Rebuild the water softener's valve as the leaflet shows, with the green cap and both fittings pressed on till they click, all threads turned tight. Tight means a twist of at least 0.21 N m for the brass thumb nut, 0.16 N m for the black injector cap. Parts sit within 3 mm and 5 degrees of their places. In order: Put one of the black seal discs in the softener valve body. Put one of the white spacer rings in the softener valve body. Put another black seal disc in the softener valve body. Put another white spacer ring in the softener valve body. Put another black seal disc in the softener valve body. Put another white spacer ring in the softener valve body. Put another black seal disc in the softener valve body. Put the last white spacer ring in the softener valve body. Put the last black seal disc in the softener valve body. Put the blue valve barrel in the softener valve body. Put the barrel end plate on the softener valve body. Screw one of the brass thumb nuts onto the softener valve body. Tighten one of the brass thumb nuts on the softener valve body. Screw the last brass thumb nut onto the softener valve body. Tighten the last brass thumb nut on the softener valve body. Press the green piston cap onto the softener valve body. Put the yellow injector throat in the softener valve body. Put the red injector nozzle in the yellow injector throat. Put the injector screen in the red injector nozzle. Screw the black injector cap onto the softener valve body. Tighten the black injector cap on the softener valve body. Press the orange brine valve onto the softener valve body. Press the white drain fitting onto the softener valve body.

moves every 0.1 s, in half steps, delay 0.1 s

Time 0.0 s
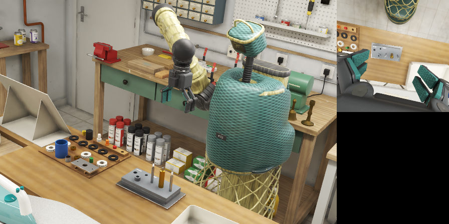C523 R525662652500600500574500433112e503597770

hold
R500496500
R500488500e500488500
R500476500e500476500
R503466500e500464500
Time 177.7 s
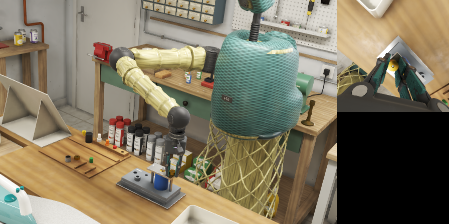C523 R526723631500600500401500510023e460644730

R503500500500584500500e501496498
R503500500500598500500e501496498
R503500500500600500500e502496497
R503500500500600500500
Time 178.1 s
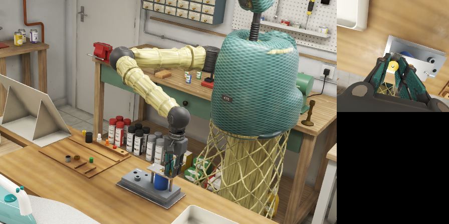C523 R526723631500600500423500563023e460643730

R503500500500600500500e502494497
R503500500500600500500
R503498500500600500500e501494498
R503498500500600500500
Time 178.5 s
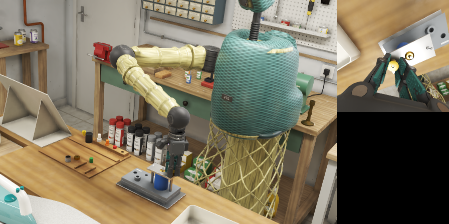C523 R526723631500600500487500599023e461641729

R503498500500600500500e502490501
R503498500500598500500e500494503
R503498500499598502500e501496498
R503498500499598502500
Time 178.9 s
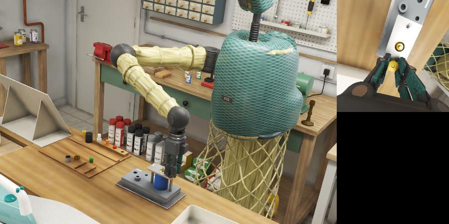C523 R526723631500600500551500586023e461640729

R503498500500598500500e502486501
R503498500500600500500e502490501
R503498500499600502500e502488501
R503498500499598502500e502486501
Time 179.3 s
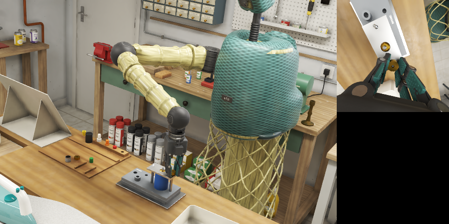C523 R526723631500600500598500520023e462637729

R503498500499598502500e502486501
R503498500500600500500e503484500
R503498500500600500500e504484498
R503498500500598500500e504486498
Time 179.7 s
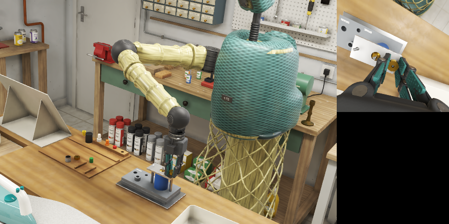C523 R526723631500600500585500448023e462634729

R503498500500592500500e504488498
R503498500500560500500
hold
R503498500500506500500
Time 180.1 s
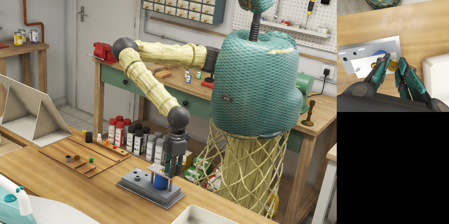C523 R526723631500600500548500412023e463632728

hold
R503498500500504500513
hold
hold
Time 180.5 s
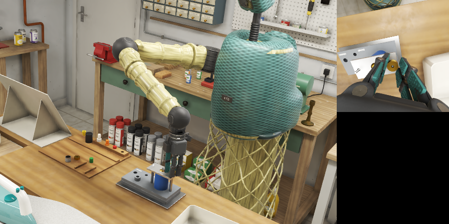C523 R526723631500600500547500412036e463632728

R500500500500500500500
R499496502
R499476502e497490508
R495454504500496500500e495482514
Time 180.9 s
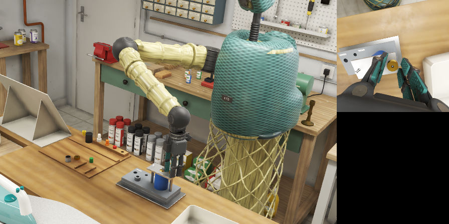C523 R526722631500600500547500411036e463631728

R479454512500482500500e486484525
R462468521500470500504e478492536
R452482527500462500500e472496547
R448492529500460500500e473502545
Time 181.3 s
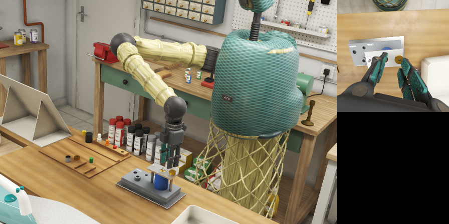C523 R520713635500600500560500420040e460628734

R450498530500458500500e473506545
R450498530500458500500e475508544
R450500530502458501500e475506546
R450500530502460501500e477510543
